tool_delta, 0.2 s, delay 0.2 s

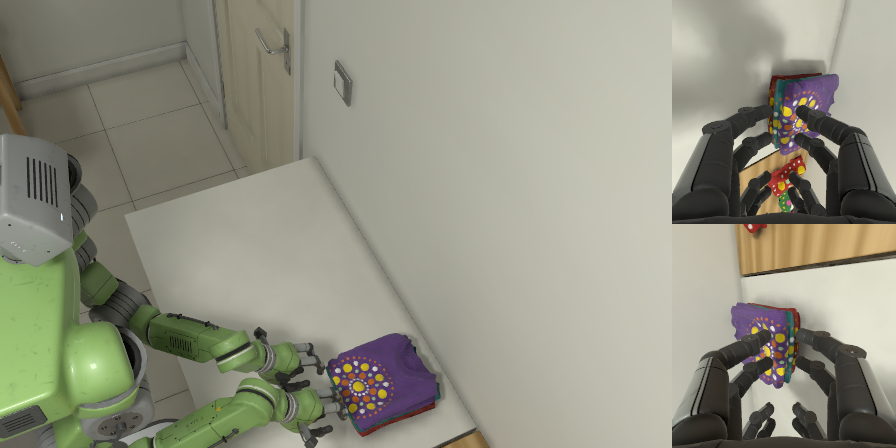R 59 1506 633, 61 76 23, -67 65 -36, 27, tips 18 -21 146, 18 21 147, -18 21 147, -18 -21 146. L 9 1507 739, 60 77 22, 67 -64 37, 26, tips 19 21 146, 18 -21 147, -18 -21 146, -18 21 146. Base. Camera 1658, 4 79 61, 100 -5 0

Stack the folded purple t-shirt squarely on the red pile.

R497496477495500500499t500500500i500500500m500500500r500500500 L503503476505500500499t500500500i500500500m500500500r500500500 B500500500
